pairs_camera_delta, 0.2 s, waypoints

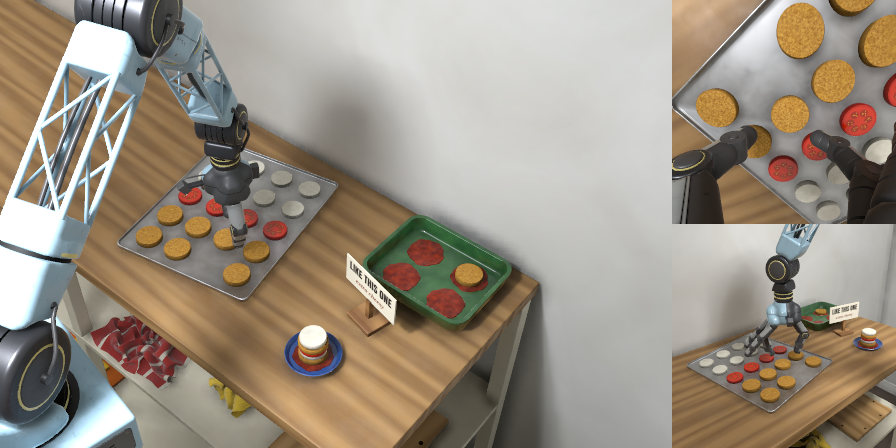R -220 -1 1807, -1 70 72, -32 -68 66, 65, tips 0 -45 176, 30 125 157, 0 43 178, -30 125 157. Base. Camera 2195, 1 -71 -70

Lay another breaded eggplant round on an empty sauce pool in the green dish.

position x=-17 y=+1 z=+6 rotation rx=+0.0 ry=+1.6 rz=+1.7 grip=+1 thumb thumb_x=+0 thumb_y=+0 thumb_z=+0 index index_x=+0 index_y=+0 index_z=-1 middle middle_x=+0 middle_y=+0 middle_z=+0 ring ring_x=+0 ring_y=+0 ring_z=-1 | base forward=+0 left=+0 turn_left=+0.0
